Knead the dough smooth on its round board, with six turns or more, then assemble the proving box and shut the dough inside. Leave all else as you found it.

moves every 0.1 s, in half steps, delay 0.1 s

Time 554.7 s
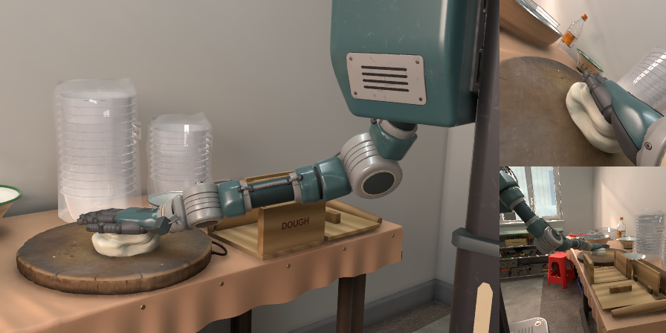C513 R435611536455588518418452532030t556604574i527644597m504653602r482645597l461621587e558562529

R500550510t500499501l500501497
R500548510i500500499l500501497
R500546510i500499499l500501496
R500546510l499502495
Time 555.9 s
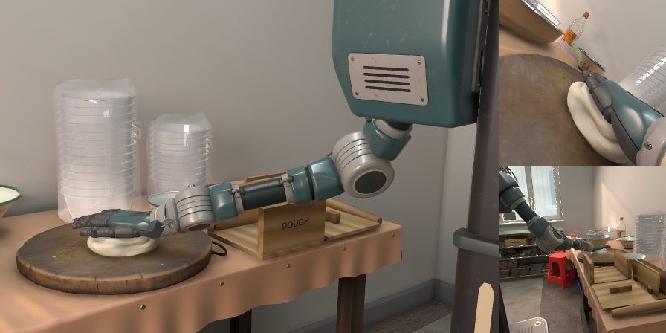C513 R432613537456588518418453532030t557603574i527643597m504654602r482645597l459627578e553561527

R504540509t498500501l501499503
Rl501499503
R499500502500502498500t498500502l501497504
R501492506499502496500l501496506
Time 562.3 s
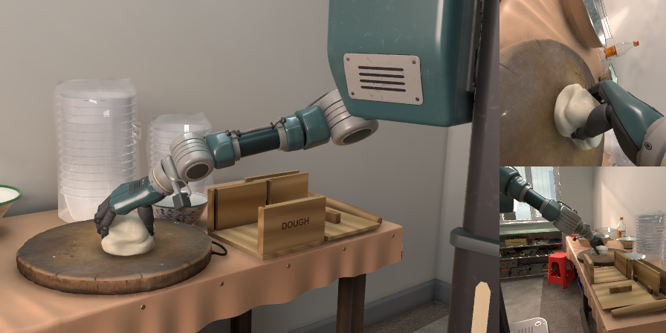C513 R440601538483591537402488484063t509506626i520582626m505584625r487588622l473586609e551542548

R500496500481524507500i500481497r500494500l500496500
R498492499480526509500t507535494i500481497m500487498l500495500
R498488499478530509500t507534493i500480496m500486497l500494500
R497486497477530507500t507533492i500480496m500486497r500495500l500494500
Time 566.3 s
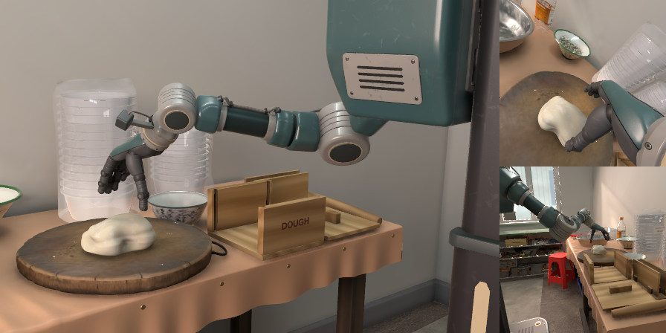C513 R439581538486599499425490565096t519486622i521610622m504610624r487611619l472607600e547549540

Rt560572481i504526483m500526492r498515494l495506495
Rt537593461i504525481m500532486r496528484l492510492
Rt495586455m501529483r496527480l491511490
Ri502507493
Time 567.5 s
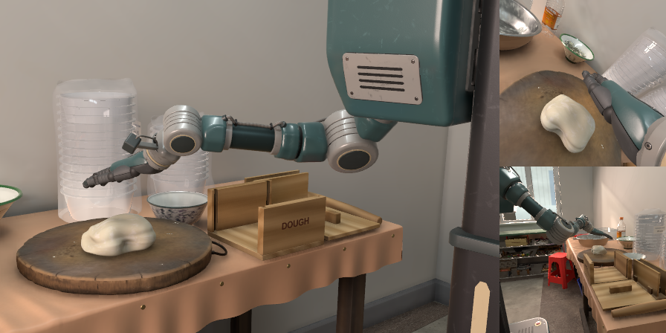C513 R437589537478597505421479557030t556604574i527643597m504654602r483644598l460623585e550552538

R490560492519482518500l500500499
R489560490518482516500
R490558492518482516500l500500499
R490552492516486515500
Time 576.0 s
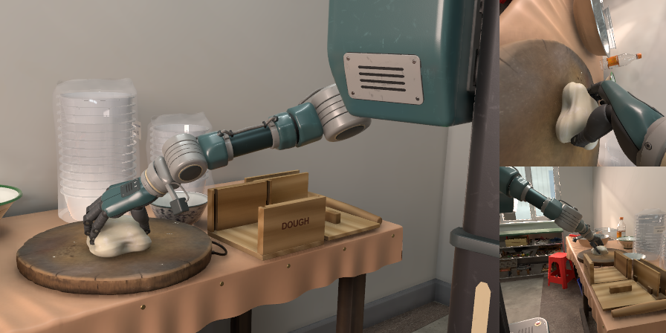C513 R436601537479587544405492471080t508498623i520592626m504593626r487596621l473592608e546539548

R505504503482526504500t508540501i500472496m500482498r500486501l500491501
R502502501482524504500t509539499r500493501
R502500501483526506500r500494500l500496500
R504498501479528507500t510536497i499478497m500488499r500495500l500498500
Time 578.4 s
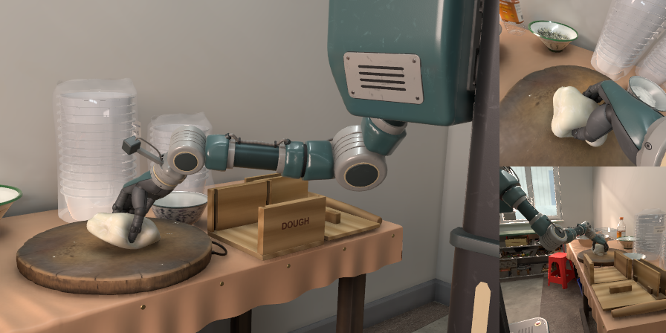C513 R438598539466592481446497584059t511508624i522581627m505582626r489590622l473584609e553559530

R507518494t504476496i499527494m499526497r499516498l500516494
R506512499t501485496i500515496m498521496r498515497l500509495
R504500501499500496500t500495499i500505499m498515496r497511498
R501474498504494493500t499500500m499507498r497507498l499504498e494486518
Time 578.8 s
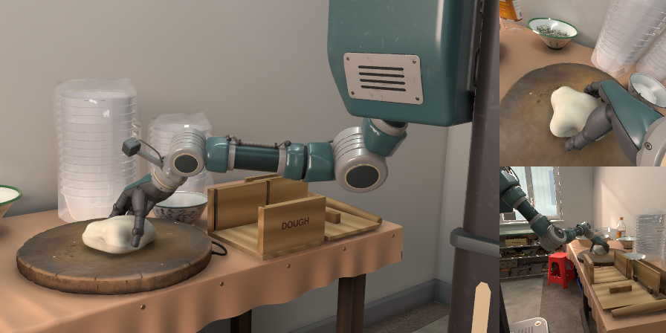C513 R439599538467592480447499585096t515484621i521609622m504610624r489609620l473602603e553559530

R499450494510486491500m500499501r499500500l499504498e488476528
R497440497516480488500t500501500m500494502r501495501
R497444497520478487500m500493502l499502498
R497450495522476487500
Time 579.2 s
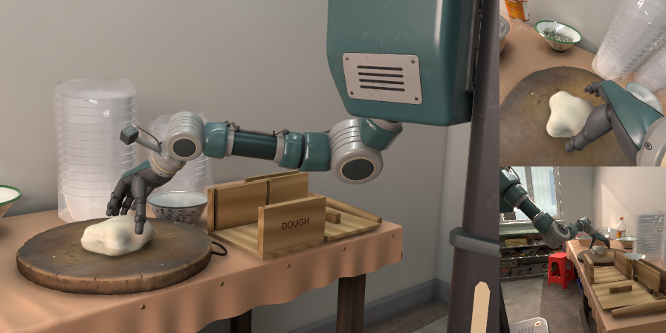C513 R439589539476596486438495578096t515484621i521609622m504613623r487612619l472606601e550554536

R497460495522478487500l499503498
R497468495518482490500
R499478494512486491500
hold
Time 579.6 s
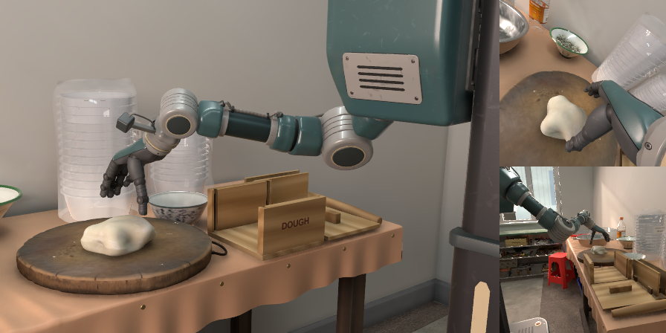C513 R439582538485599498426491567096t515484621i521609622m504610624r488611619l472607600e547549539

R500496498502498500500l500501499
hold
hold
Rt502501500
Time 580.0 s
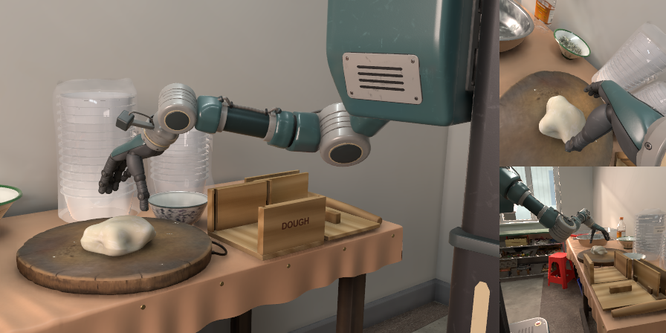C513 R439581538486599499425490565096t515484621i521609622m504610624r488611619l472606601e547549539

Rt524516503i501508496m500504499
Rt552546496i503517491m500516496r499508497l498503498
Rt559576477i505527482m501526492r497519491l494511492
Rt532592458i505525480m501532486r496523488l491513490
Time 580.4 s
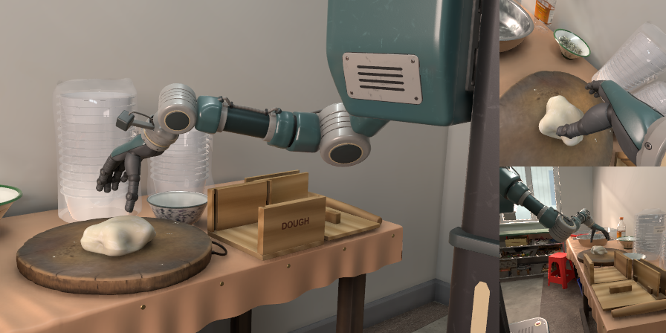C513 R439581538486599499425490565096t552509623i523621617m503620622r487615618l472606601e547549539

Rt492580456i503516485m501525486r496520487l490515485
Rm500516488r498512491l493509490
Rt480521488i500504496m500509491r499510491
Rt491506497r499507493
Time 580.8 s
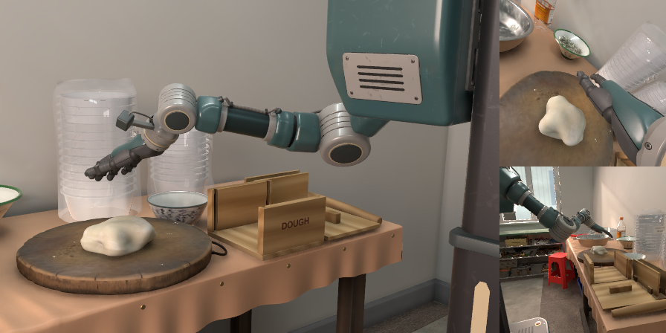C513 R439581538486599499425490565031t561600577i527641599m504650606r483639604l462620589e547549539

R500504498502498501500t496502499m500502497
R497520495505494505500t498501500l499502497
R496538491511490510500r500501499
R493550489515486513500t500501499
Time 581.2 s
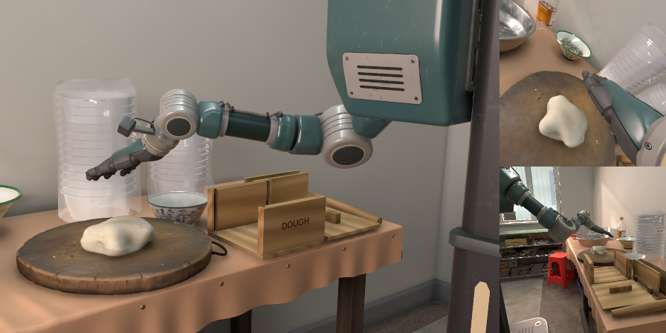C513 R438584538484599501423487562030t555603575i526644597m504653602r482644598l461621588e548550539

R491558490518484516500
R491560490519482518500
R492560492519482518500
R490560492519482518500
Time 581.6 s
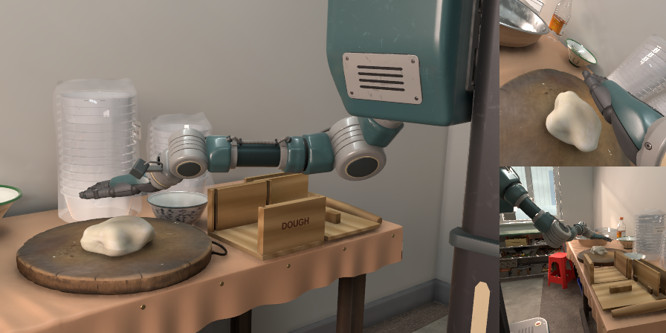C513 R436596537471595511419469550030t555604574i526644597m504653602r482645597l461621588e553555536

R489558490516482517500
R492552492513486513500
R493542496511490510500
R493532497
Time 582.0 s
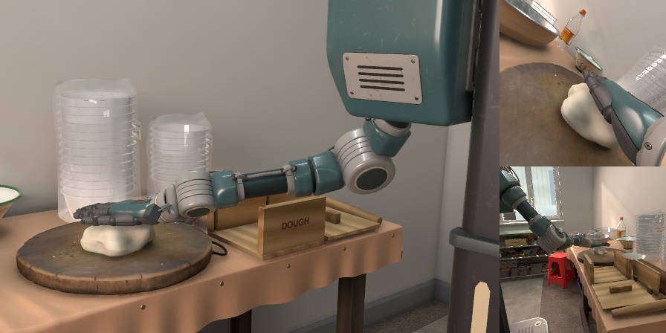C513 R433608535458589518418454535029t555604574i526644597m504653602r482645597l461621588e556561529

R496530501502498501500
R499532502t500499501
R499536502
R499542504l499503496
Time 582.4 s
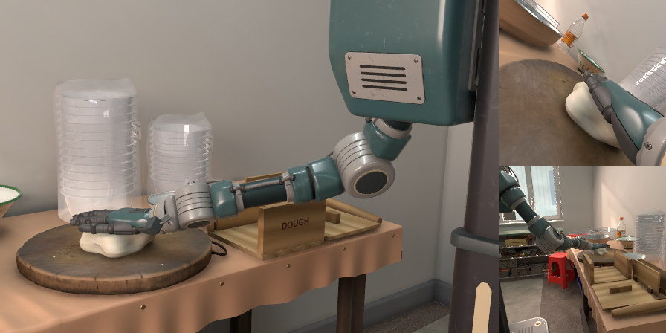C513 R432611535456588518418452533029t555604574i526644597m504653602r482645597l461621588e554561527

R499546504t501499501l499503495
R499548504i500500499l499503495
R499550506l500501497
R498550509i501500499l500501496
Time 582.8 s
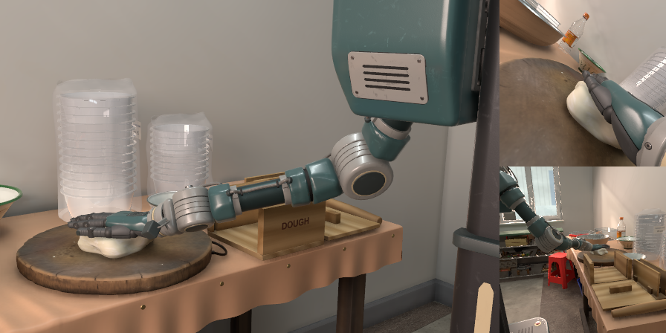C513 R430612535455588518419452533030t556604574i526644597m504653602r482645597l460622586e552562525

R498548511i501500499
R498546511i501500498l500503494
R498546511i501500498l500502496
R498546511t499500502i500500497m500500501l500503496
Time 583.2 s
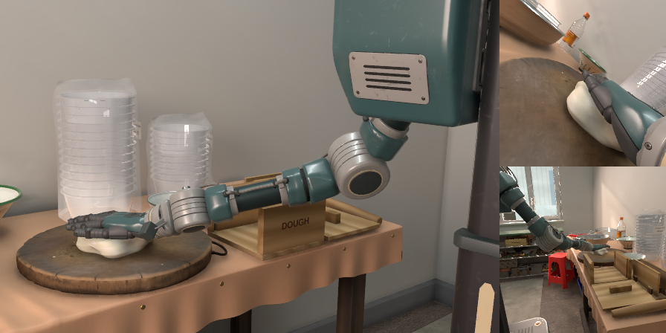C513 R429613536455588518419452533030t557604574i527642599m504653602r482645597l460625581e550561524

R498546511i500501496l500502497
R499546513i501503493l500501499
R497544513t497500501i500502497l500500501
Ri500501501l500498503
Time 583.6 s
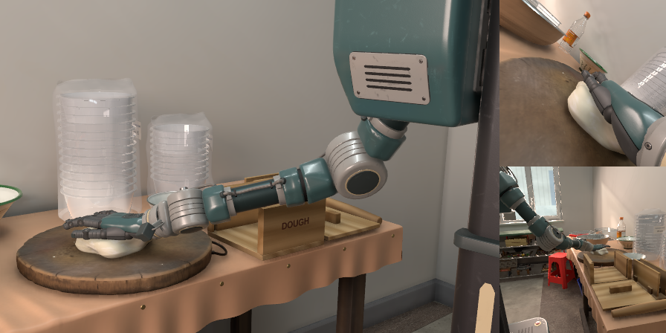C513 R428613536456588518418452532031t557603574i527644593m504654602r482645597l460626579e549561524

Rt497501501i500501501l500498503
Ri500499503r500499500l500498504
Ri500498503l501498504
Rt497500502l501497505
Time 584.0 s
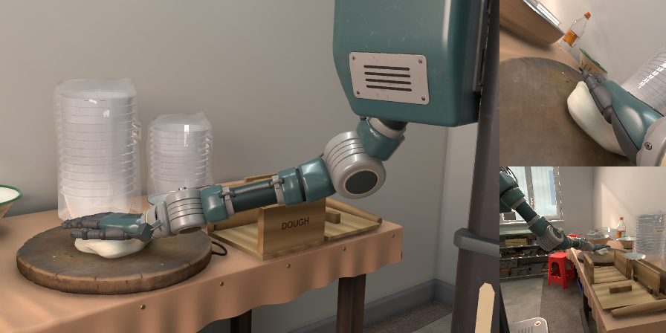C513 R427613536456588518418452532031t557604574i527645595m504654602r482644597l460625582e548561524

R497502503500500498500t496500502i499498502l501497504
R500494508499502494500r500500501l500498503
R499484515500500490500t497501501l500499502
R500448510500496484500i500501499r500501500
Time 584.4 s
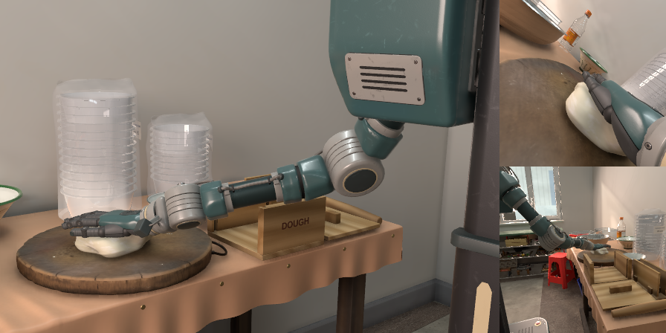C513 R428611537460590518416456532030t554603576i526643598m504653603r482644598l460622587e549559527

R501418506501490479500m500500499l500500499e491440576
R510416500502486475500t501500499e487430577
R516432498503484470500l500499500
R516444498503484469500t502500499l500502497
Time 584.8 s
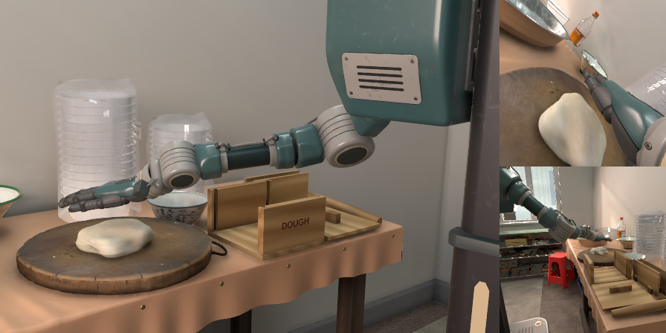C513 R430596538475595518407471523030t554604575i526644597m504653602r482645597l461620589e547546542

R516448498503482469500t502500499
R516448498503482469500l499504495
R514452499503484470500
R512460497503488477500t501500500
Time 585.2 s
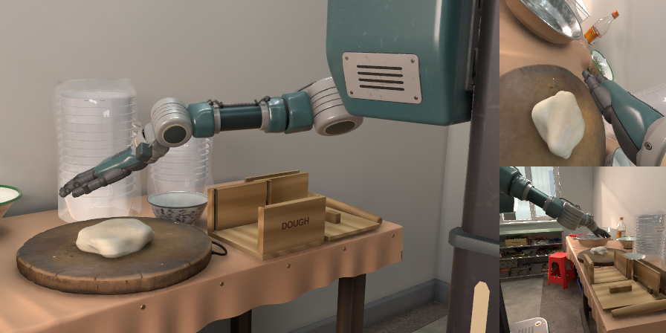C513 R435585539495598519401493510030t556604574i526644597m504653602r482645597l461620588e542534550

R509472496502490483500
R505484497
Rt497501500
Rt496501500
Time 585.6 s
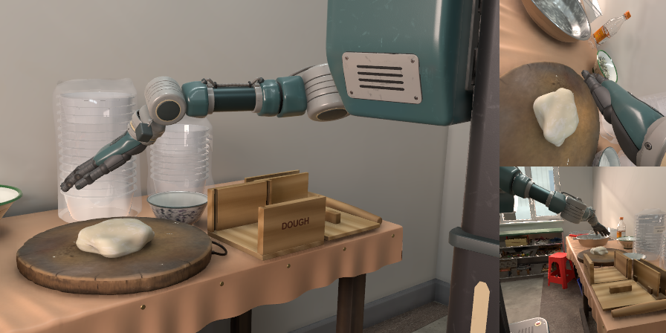C513 R436582539502598520400501505030t557603574i526644597m504653602r482645597l460621588e540530551

Rt497501500
Rt502499500
Rt521486506i499497503m500498502r500499500
Rt532456520i497493506m500496503r501499501l501503497
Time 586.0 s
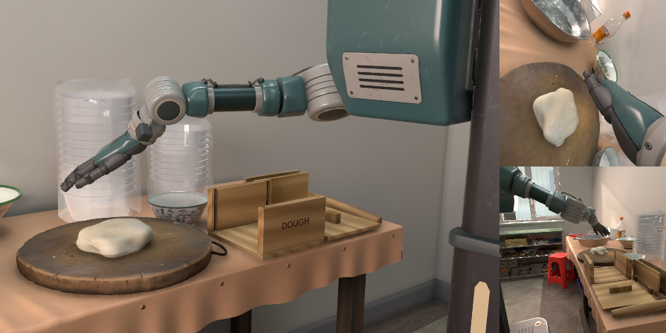C513 R436582539502598520400500505030t555604574i526644597m504653602r482645597l460621588e540530551

Rt519422535i496492507m500485506r503492505l503504496
Rt480400537i496491507m500480505r504491505l507504496
Rt438401516i497492505m500486502r504491504l507502497
Rt441431499l506501498
